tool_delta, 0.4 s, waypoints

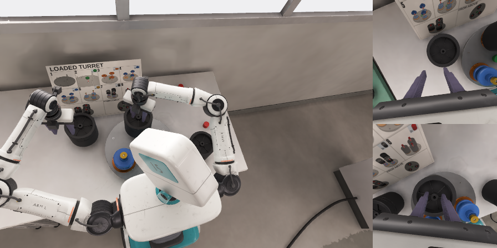R -20 1018 500, 0 100 0, 94 0 -34, 41. L -322 992 389, -1 100 0, 100 1 8, 57. Base. Camera 1196, 19 89 42, 98 -20 0

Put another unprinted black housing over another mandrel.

R504549458500500493504 L500500500 B500500500
